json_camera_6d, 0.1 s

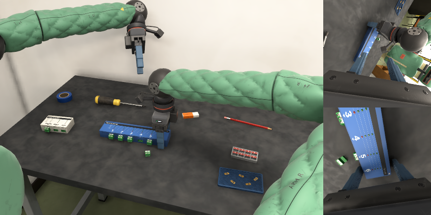R 8 101 957, 2 84 55, 24 -54 81, 77. L -74 -138 972, 10 98 -20, 9 -21 -97, 55. Camera 627, -1 -83 -55
{"right": {"position": [0.008, 0.101, 0.957], "rotation": [-0.972, -0.115, 0.206, 0.235, -0.538, 0.809], "gripper": 0.077}, "left": {"position": [-0.074, -0.138, 0.972], "rotation": [0.991, -0.081, 0.105, 0.086, -0.206, -0.975], "gripper": 0.055}}

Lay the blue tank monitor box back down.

{"right": {"position": [0.007, 0.101, 0.957], "rotation": [-0.972, -0.117, 0.206, 0.236, -0.538, 0.809], "gripper": 0.084}, "left": {"position": [-0.074, -0.138, 0.972], "rotation": [0.991, -0.081, 0.105, 0.087, -0.207, -0.975], "gripper": 0.055}}
